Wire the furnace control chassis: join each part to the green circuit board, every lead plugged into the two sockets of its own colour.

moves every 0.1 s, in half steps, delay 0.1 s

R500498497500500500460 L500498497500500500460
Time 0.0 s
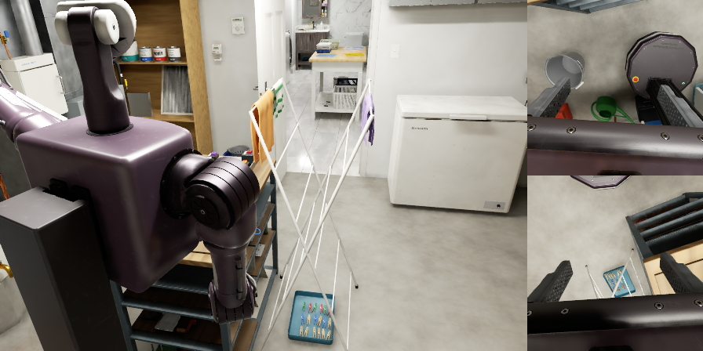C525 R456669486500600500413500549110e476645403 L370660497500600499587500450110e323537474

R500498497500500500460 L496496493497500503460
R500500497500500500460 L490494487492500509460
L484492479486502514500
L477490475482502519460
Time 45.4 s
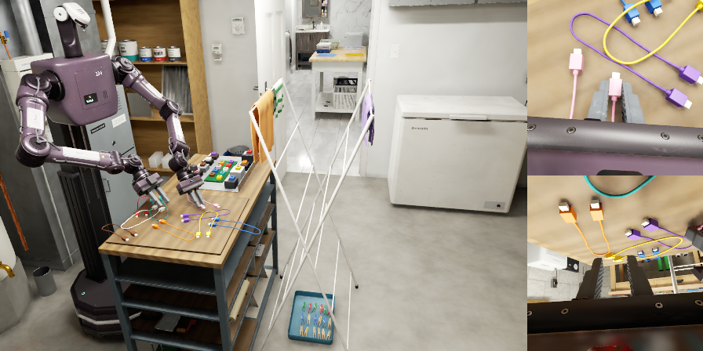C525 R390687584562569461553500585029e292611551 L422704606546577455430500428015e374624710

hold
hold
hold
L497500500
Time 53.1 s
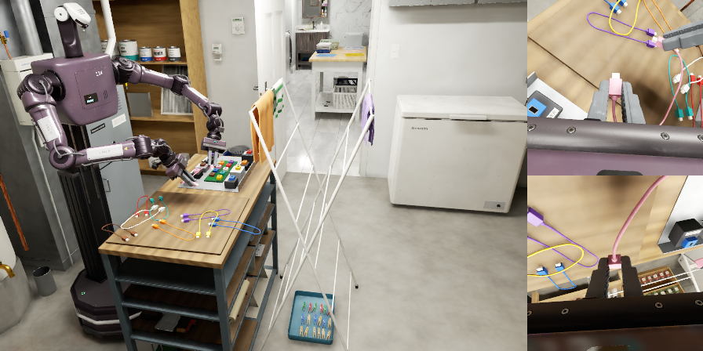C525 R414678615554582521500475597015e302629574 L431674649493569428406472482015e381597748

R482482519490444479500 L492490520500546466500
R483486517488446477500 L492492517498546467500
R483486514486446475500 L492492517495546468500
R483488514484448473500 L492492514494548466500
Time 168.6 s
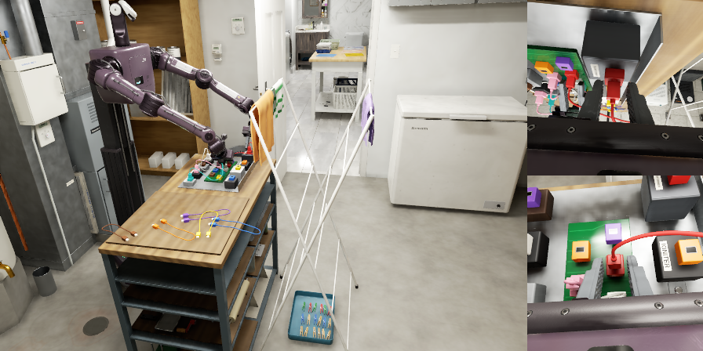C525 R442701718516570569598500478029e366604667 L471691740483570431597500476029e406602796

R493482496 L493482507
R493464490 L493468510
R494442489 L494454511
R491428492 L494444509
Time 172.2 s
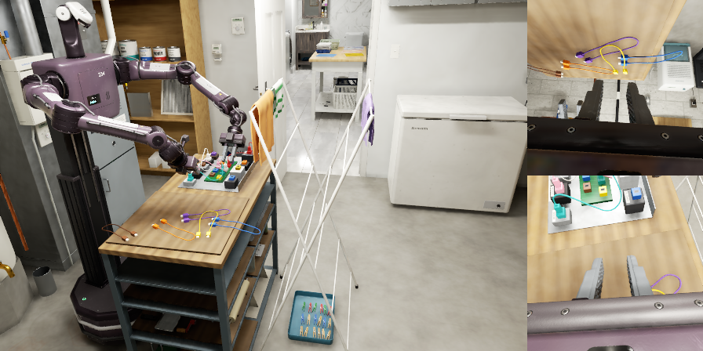C525 R417664607522570567595500469029e330582548 L449664632477570432595500467029e397577715

B506452493
B506458494
B506464495
B504471495
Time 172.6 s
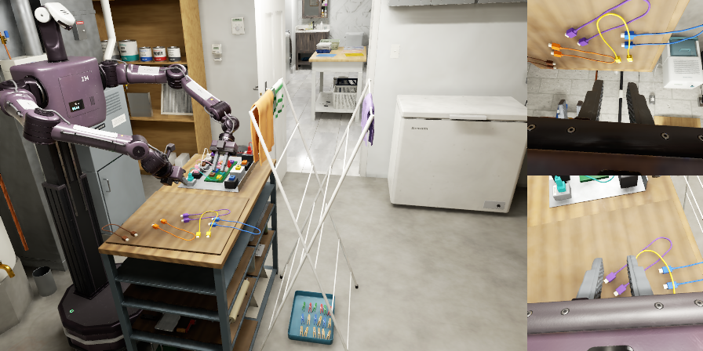C525 R409664584524570567594499467029e322582526 L442664609476570433594500465029e392577691

B503478496
B502485498
B501493499
hold
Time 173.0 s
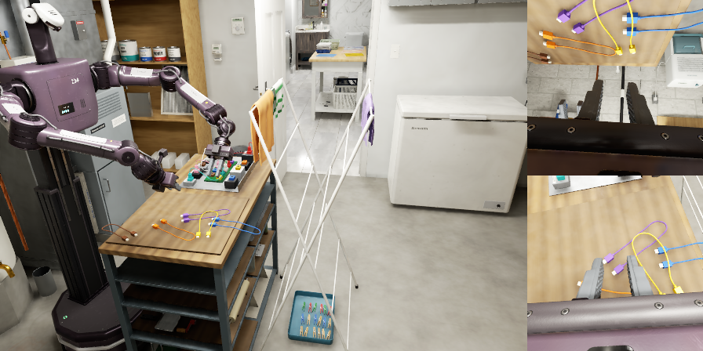C525 R406664574524570567594500466029e318582516 L439664598475570433594500465029e390578679

hold
hold
hold
hold
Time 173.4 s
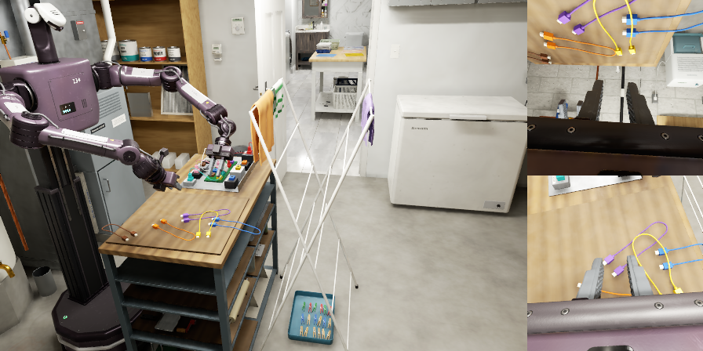C525 R407664575524571567594500466029e318582516 L440664599475570433594500465029e389578678

hold
hold
hold
hold
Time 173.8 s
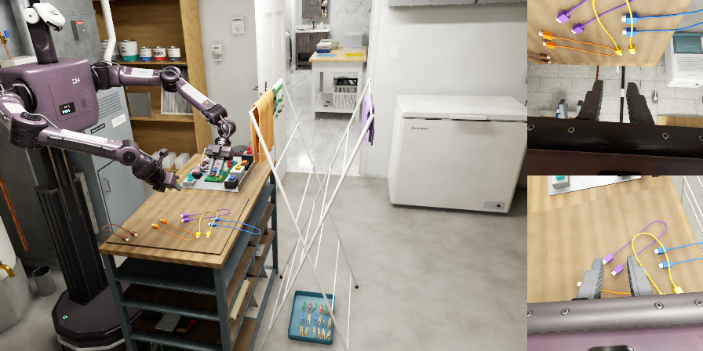C525 R406664574524570567594500466029e318582516 L440664598475570433593500464029e389578678

R496498501499502501500 L493496501499500501500
R489494500497508511500 L477492503490498504500
R482492499495518523500 L462490507482494507500
R476498502490528535500 L448494513476494507500
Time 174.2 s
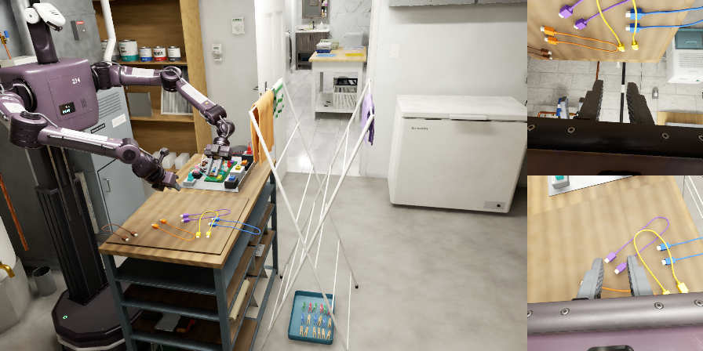C525 R405663574523574563591507460029e318581516 L436663599474564428594500466029e388579685

R470506505488536541500 L435500515475494509500
R469512503488540541500 L431506516476494510500
R469518497486542540500 L432508515479496507500
R469520497485544538500 L432510512483498506500
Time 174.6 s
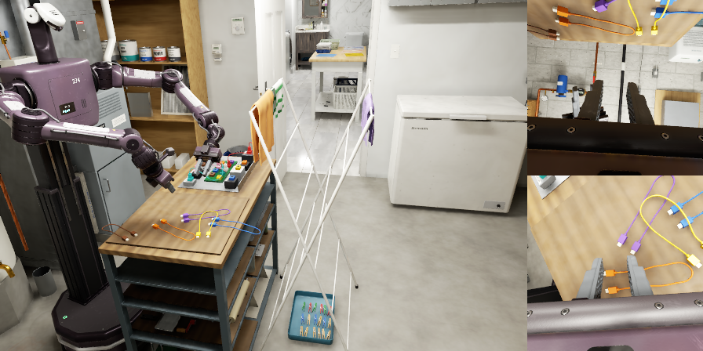C525 R399666575514586550570527433029e320580518 L422664602474549417595500470029e383586701

R470520499486546537500 L432510512489498506500
R469522497486548534500 L432512515494498503500
R469524497483548531500 L432514515
R470526499482548530500 L432514515
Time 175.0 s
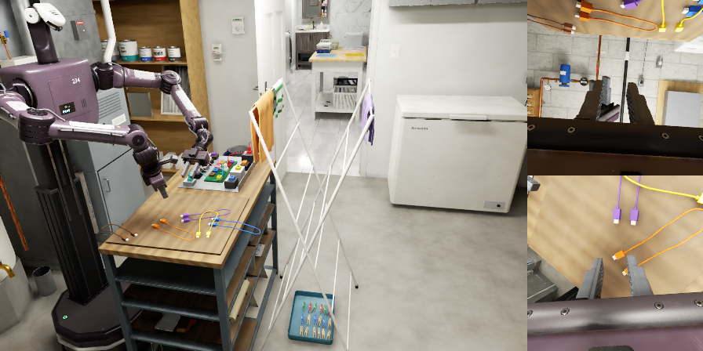C525 R394670574507593537538532413029e322581520 L409667604474544414596501472029e379588708

R470528499482550527500 L432514515503502500500
R472532497482552524500 L434516516508502497500
R472534497482552521500 L434518513513504496500
R470538496480554520500 L434520513517504491500
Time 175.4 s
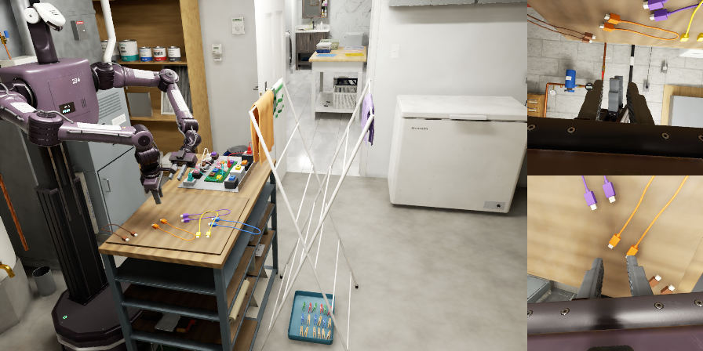C525 R387678574499598520491520402029e326585526 L393671608474549417595500470029e374586715

R470542496480554517500 L434522516521504490500
R473552496480552514500 L437522516527506490500
R476558496482548510500 L444524515528508491500
R483556497489534506500 L460522509521506493500
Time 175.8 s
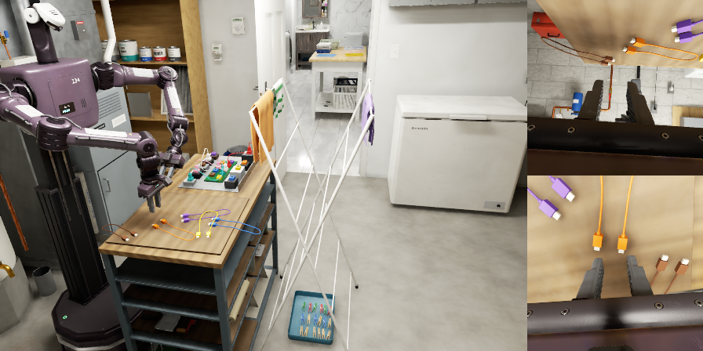C525 R382688573494599509456505410029e328590531 L381676611475563427594500467029e373584718

R490548499494518503500 L477518503513504496500
R494528497 L490510502507502499500
hold
hold
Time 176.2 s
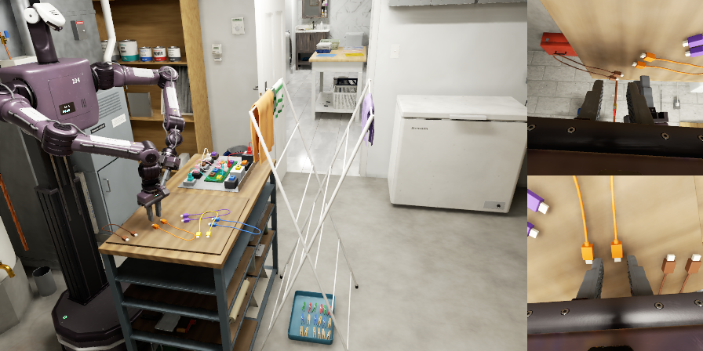C525 R381697573492600505446500416029e329596535 L377679612475570433594500465029e374584716

hold
hold
R497514497500502500500
R496532496
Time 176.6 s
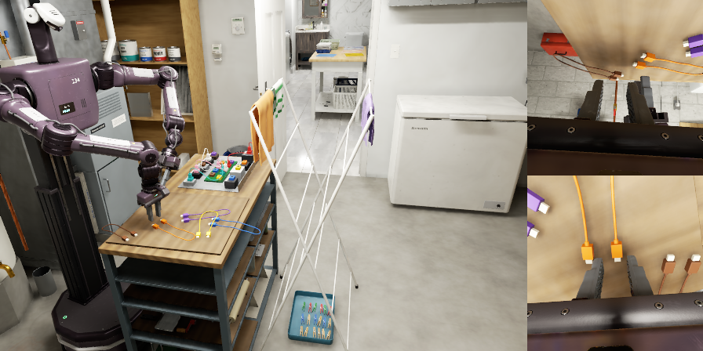C525 R381697573492600505446500416029e329596535 L377679612475570433594500465029e374584716

R494538497
R494536497
R497528500
R494520500499500499471
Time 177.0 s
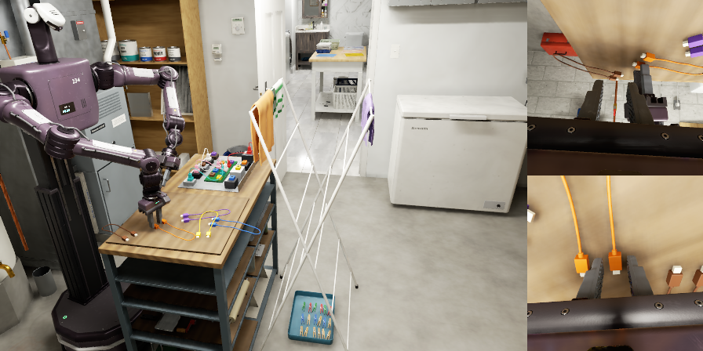C525 R381706572492600505445500417029e329600538 L377679612474570433594500465029e374584716

R496510499
hold
R497498500
hold
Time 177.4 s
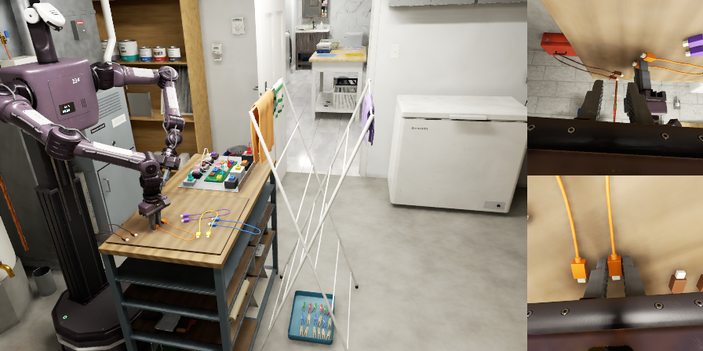C525 R380707572493600505445500417016e328601539 L377679612474570433594500465029e374584716

hold
R497494500
R497472500500502500500
R496446501500506500500
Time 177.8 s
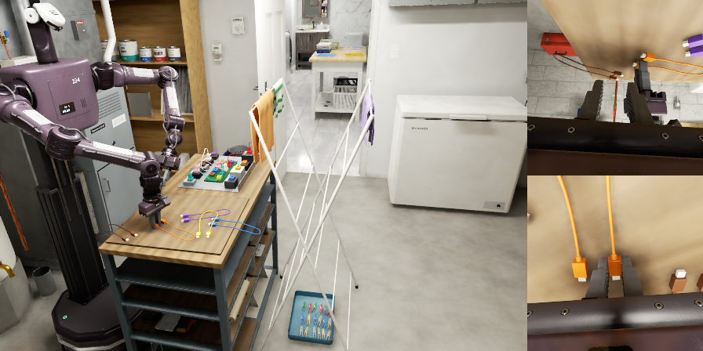C525 R380705573493600505445500417015e328600538 L377679612474570433594500465029e374584716

R496418504500516500500
R494404511499530499500
R496412516499544499500e503456477
R495432520497554500500e510450490
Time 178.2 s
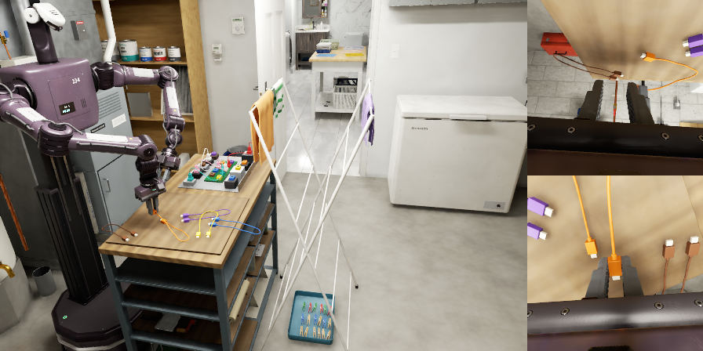C525 R380687575495600505428500431015e327592531 L377679612474570433594500465029e374584716

R495454523497560500500e508462497
R493470524499560499500e508470500
R492482523500560500500e504488501
R493490521501560499500e500508503
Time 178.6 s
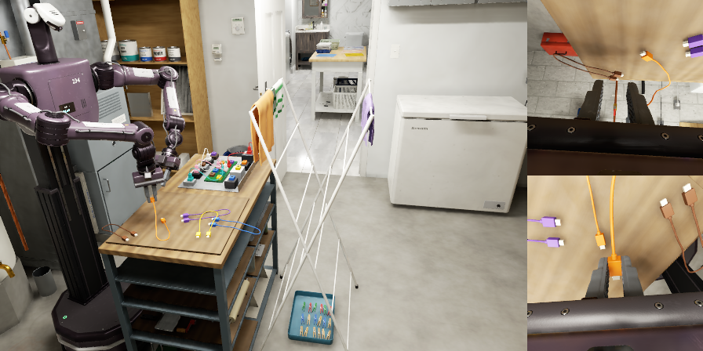C525 R379679580498600505405500469015e329586530 L377679612474570433594500465029e374584716

R493496521501560499500
R493500521501560499500e503506506
R495502523501560499500e506502508
R496504524501560499500e504510510
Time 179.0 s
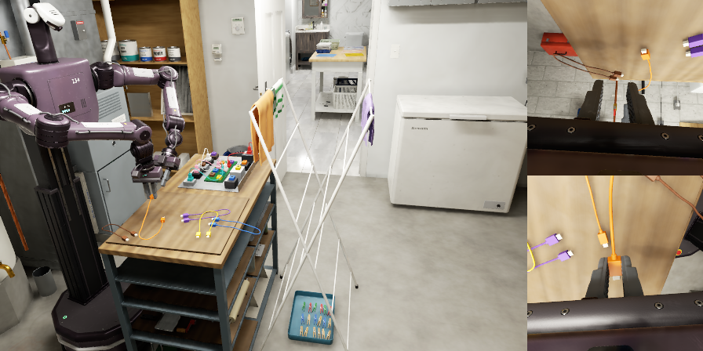C525 R378679585502600506401501515015e329587530 L377679612474570433594500465029e374584716

R495508523501560499500
R493512521503560500500
R493516518504554499500
R495520517504544499500
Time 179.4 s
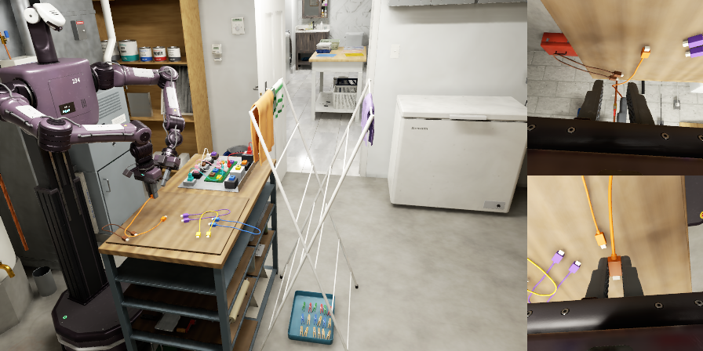C525 R378682590505600507417500556015e328593531 L377679612474570433594500465029e374584716

R493534510
R494548506500500500500
R493560504500490500500
R493566501500488500500
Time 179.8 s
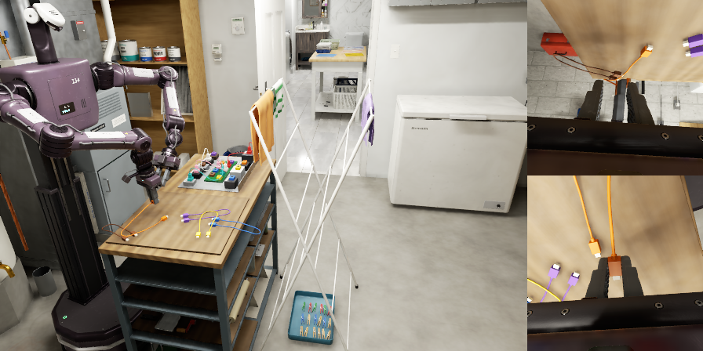C525 R377690592505600507421500562015e327597533 L377679612475570433594500465029e374584716

R493564501500490497500
R493558501500492497500
R494544500
R497530500500498500527
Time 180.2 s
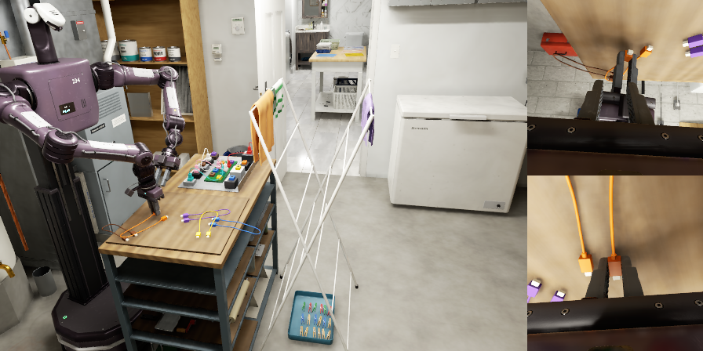C525 R376704592505600507417500556015e326603537 L377679612474570433594500465029e374584716

R497516500
hold
hold
hold
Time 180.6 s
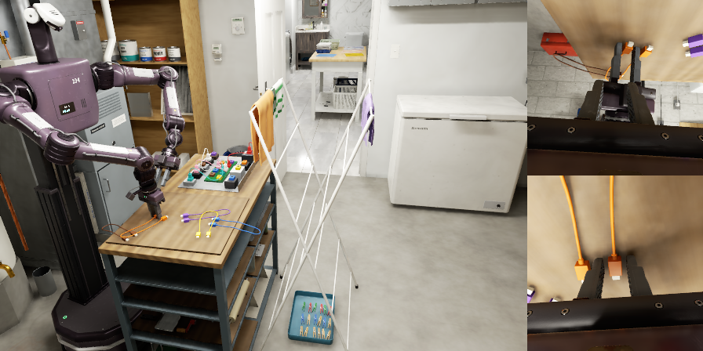C525 R376707592505600507417500556035e326605539 L377679612474570433594500465029e374584716

hold
R497494497501500499500
R499478493506500494500
R503460486513502490500
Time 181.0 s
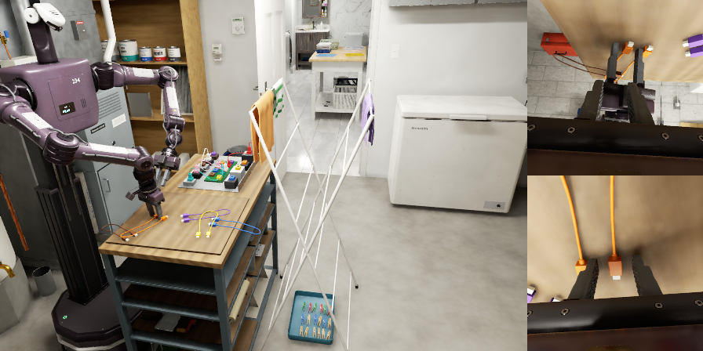C525 R376706592506599508417500556042e326605538 L377679612474570433594500465029e374584716

R505458474525504480500
R508466466536504471487
R508474460541506470500
R511478460542506468500
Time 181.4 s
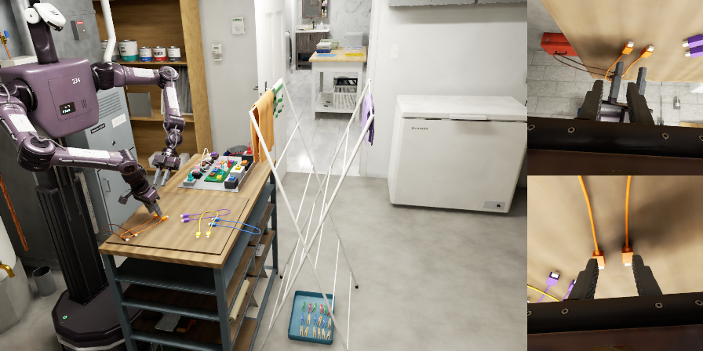C525 R378698586522593528419501558042e315603522 L377679612474570433594500465029e375584716

R511484463541504470500
R511488466536504471500
R508492472529504476500
R505494477522502483500
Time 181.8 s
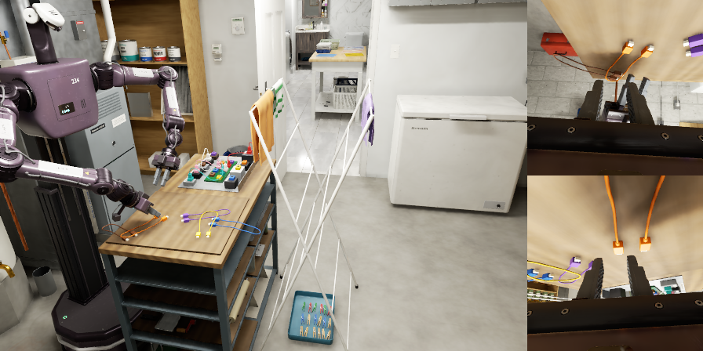C525 R381695578543573553421501562029e294606509 L377679612475570433594500465029e374584716

R501496490511500491500
R500498497
hold
hold
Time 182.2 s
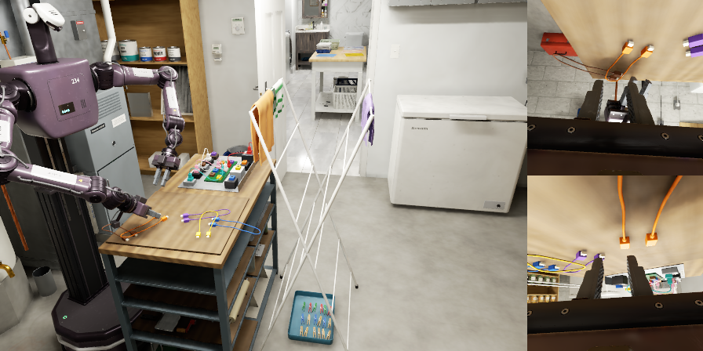C525 R382695576545568557421500562029e292607509 L377679612474570433594500465029e374584716

hold
hold
R499500501
hold
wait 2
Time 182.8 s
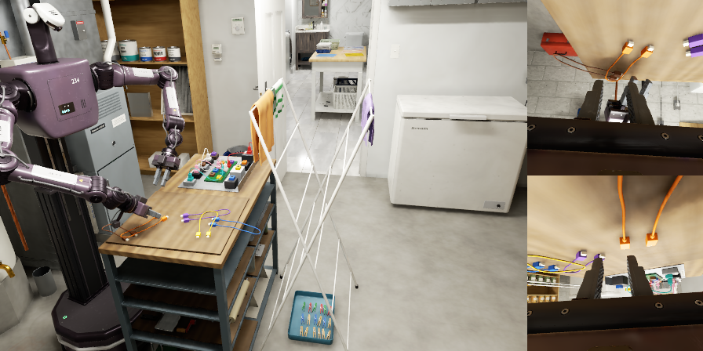C525 R382695576545569557421500562029e292607509 L377679612474570433594500465029e374584716

R499506516501498499500
R502516530503496500500
R505524535503496500500e529514522
R509526534501496499500
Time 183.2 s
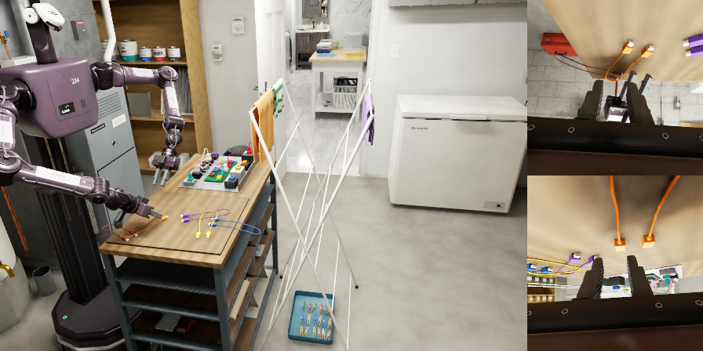C525 R383697580544568559420500560029e293609511 L377679612475570433594500465029e374584716

R507528530
R507528524500498500500
R504524516
R503516508500500500471
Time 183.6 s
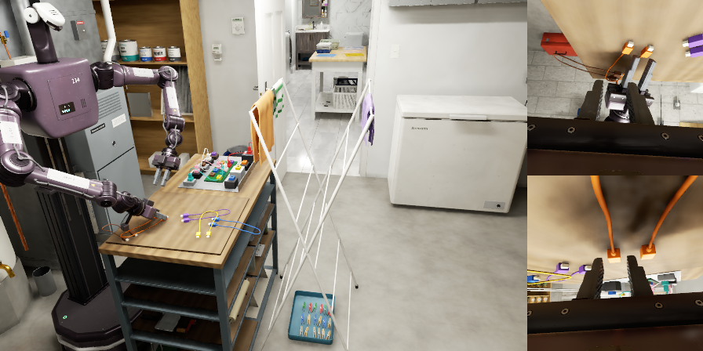C525 R385704587543567560419500559029e299612516 L377679612474570433594500465029e375584716

R500508503
hold
hold
hold
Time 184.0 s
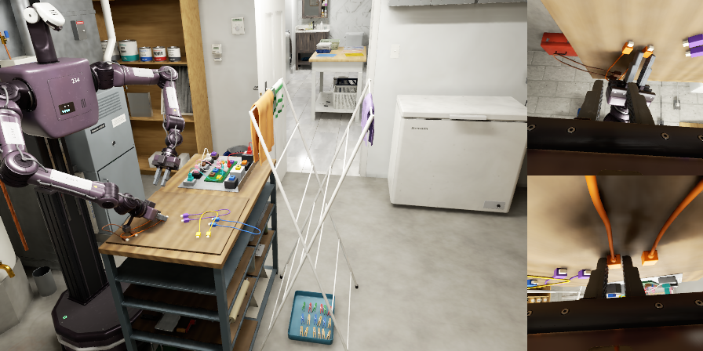C525 R385706587543567560419499559015e300614518 L377679612474570433594500465029e375584716

hold
R497496500
R499480499 L496500496500502497500
R499462496499496499500 L494502489504504496500
R498450490499486499500 L488512469514508489500
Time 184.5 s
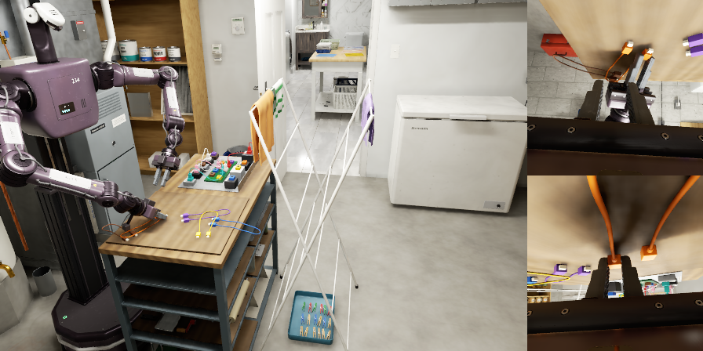C525 R385703587543568560419500558015e299613517 L377679611475570434593499464029e375584716

R498446482499476496500 L484522448525514480500
R497458475500466494500 L484528434532520478500e554502385
R497478469500460494500 L488532429534520480500e550500364
R498490470501460493500 L492538436531518486500
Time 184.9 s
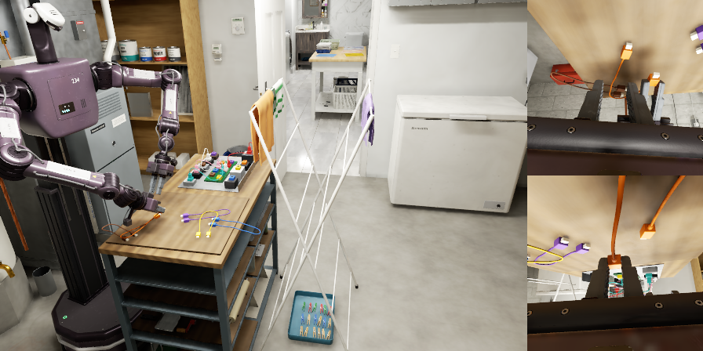C525 R385693583532567567409503541015e301606513 L374685600478585452588496452029e383585700

R497494475503464491500 L495544451527516490500
R496496484501476493500 L498540470517510494500
R497496494500488497500 L497534486508504497500
L497520500
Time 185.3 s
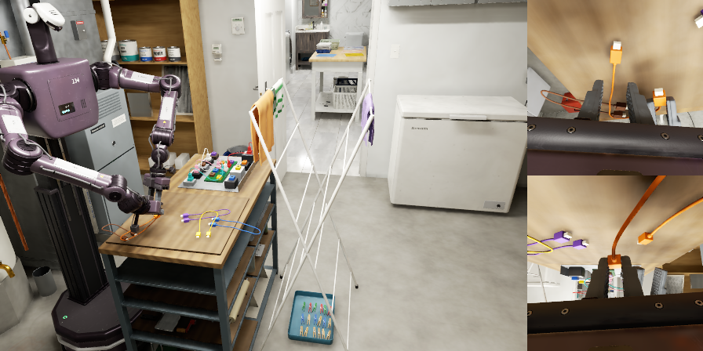C525 R385693578519565574402507519015e309602516 L374695589479593469582500443029e388588674

R497496503499498499500
hold
R499498501500500500500
R499500501 L499498499
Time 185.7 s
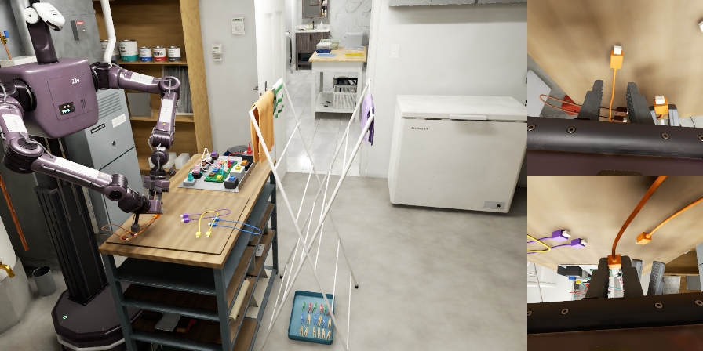C525 R385692578519565574402508518015e309601516 L374696590479593470582500443029e388588673

hold
L500508503
L501524507500502500500
L502534510
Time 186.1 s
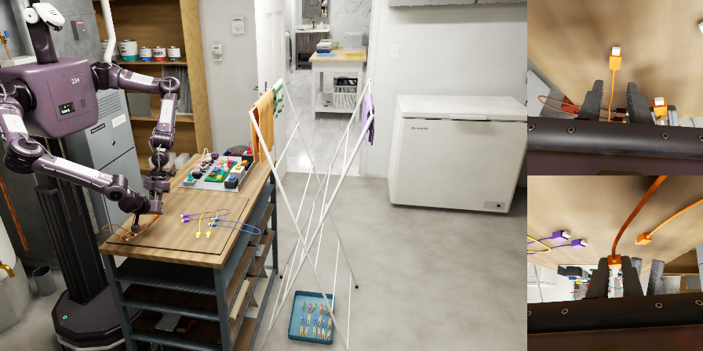C525 R385693578518565574402508518015e309601516 L375698590479593470582500443029e388590673

L503538511
L504532510
L503524508
L501514504499500499471
